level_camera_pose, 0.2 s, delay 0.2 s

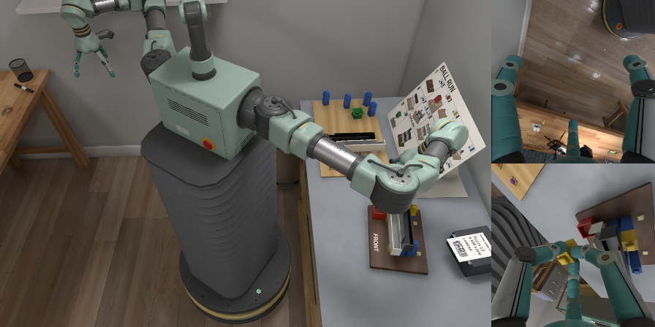R 392 999 733, -39 92 5, 34 20 -92, 12, tips 0 -19 146, 4 3 145, -15 10 145. L -641 890 1268, 0 100 0, 81 0 -58, 142, tips 0 82 147, 71 -41 147, -71 -41 147. Base. Camera 1170, -5 77 64, 100 7 0
R598750433461592505534520408012t500500500i500500500m500500500 L340722567500600500581500442142t500500500i500500500m500500500 B500500500

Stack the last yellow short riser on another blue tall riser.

R609745406462592506531519407000t500511495i490495494m514489492 L340723567
